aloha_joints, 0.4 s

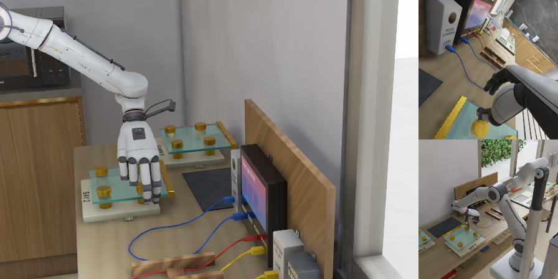R joints -9 31 97 -63 76 98, 644 -45 79, -1 0 -100, 4 -100 0, 53, tips 26 31 177, 33 105 178, 9 105 178, -14 57 94, -30 55 85. Torso joints 510. Base. Camera 554 -1736 829, 14 93 -34, 99 -16 -3
[-0.155, 0.545, 1.688, -1.095, 1.328, 1.707, 0.39, 0.026, 0.031, 0.177, 0.033, 0.105, 0.178, 0.009, 0.105, 0.178, -0.014, 0.057, 0.094, -0.030, 0.055, 0.085, 0.510, 0.000, 0.000, 0.000]

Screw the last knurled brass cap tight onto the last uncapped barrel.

[-0.222, 0.470, 1.810, -1.091, 1.323, 1.789, 0.41, 0.021, 0.029, 0.177, 0.033, 0.105, 0.178, 0.009, 0.105, 0.178, -0.014, 0.057, 0.094, -0.030, 0.056, 0.084, 0.510, 0.000, 0.000, 0.000]
